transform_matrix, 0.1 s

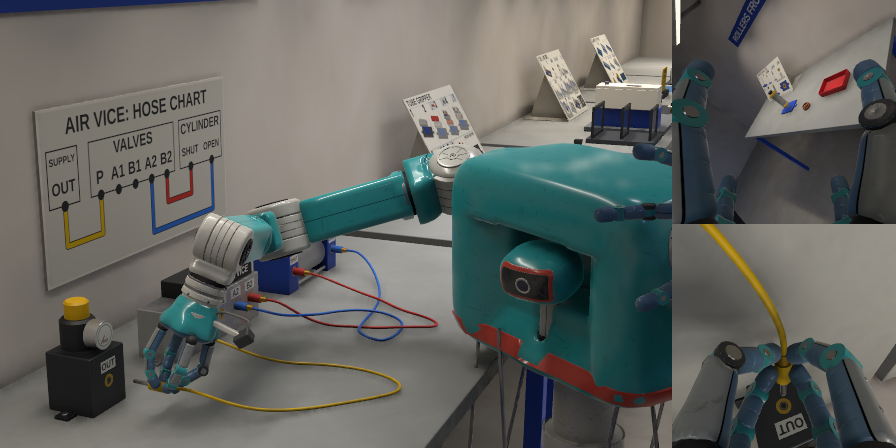R 605 -203 56, 42 -2 -91, 88 -21 42, 13, tips 0 -12 122, 11 0 122, 0 14 123, -16 0 123. L 356 421 385, 97 -25 -7, -25 -97 -4, 126, tips 0 73 123, 73 0 123, 0 -73 123, -73 0 123. Base. Camera 1078 1080 623, -49 -84 -24, -86 50 0
right matrix: 0.202 0.883 0.423 0.605 0.977 -0.212 -0.023 -0.203 0.069 0.418 -0.906 0.056; gripper: 0.013; thumb: 0.000 -0.012 0.122; index: 0.011 0.000 0.122; middle: 0.000 0.014 0.123; ring: -0.016 0.000 0.123
left matrix: 0.059 -0.252 0.966 0.356 -0.060 -0.967 -0.248 0.421 0.996 -0.043 -0.072 0.385; gripper: 0.126; thumb: 0.000 0.073 0.123; index: 0.073 0.000 0.123; middle: 0.000 -0.073 0.123; ring: -0.073 0.000 0.123
base: 0.000 0.000 0.000

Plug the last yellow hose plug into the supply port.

right matrix: 0.203 0.882 0.426 0.612 0.977 -0.210 -0.030 -0.214 0.063 0.422 -0.904 0.050; gripper: 0.000; thumb: 0.000 0.002 0.114; index: -0.010 0.000 0.108; middle: 0.000 -0.011 0.107; ring: 0.010 0.000 0.107
left matrix: 0.057 -0.252 0.966 0.356 -0.060 -0.967 -0.248 0.420 0.997 -0.044 -0.070 0.384
